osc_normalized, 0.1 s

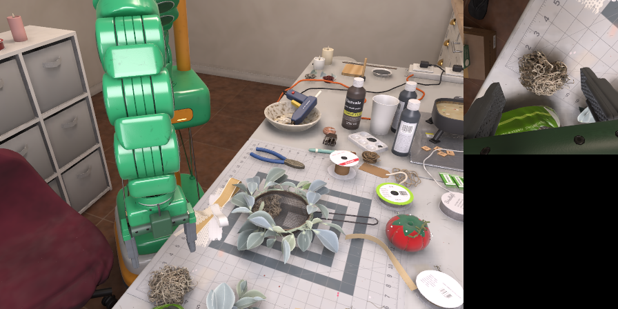R 768 -103 90, -1 0 -100, 0 100 0, 92. Camera 1247 -147 595, -79 29 -54, 35 93 -1

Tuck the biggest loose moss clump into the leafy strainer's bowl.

[0.027, -0.001, -0.056, 0.000, 0.000, 0.000, -0.91]
